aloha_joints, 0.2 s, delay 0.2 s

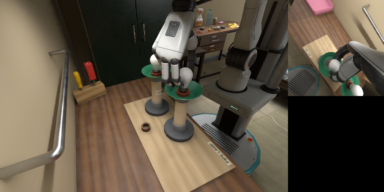R joints -2 2 91 -25 90 -35, 533 39 308, -42 -8 -90, 89 15 -43, 59, tips 21 26 177, 33 106 178, 9 106 178, -14 57 94, -30 55 84. Torso joints 404. Base. Camera 889 346 555, -42 -69 -59, -83 56 -6
[-0.036, 0.041, 1.585, -0.439, 1.567, -0.605, 0.43, 0.021, 0.026, 0.177, 0.033, 0.106, 0.178, 0.009, 0.106, 0.178, -0.014, 0.057, 0.094, -0.030, 0.055, 0.084, 0.404, 0.000, 0.000, 0.000]

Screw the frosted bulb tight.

[-0.036, 0.088, 1.530, -0.344, 1.671, -1.391, 0.43, 0.021, 0.026, 0.177, 0.033, 0.106, 0.178, 0.009, 0.106, 0.178, -0.014, 0.057, 0.094, -0.030, 0.055, 0.084, 0.404, 0.000, 0.000, 0.000]
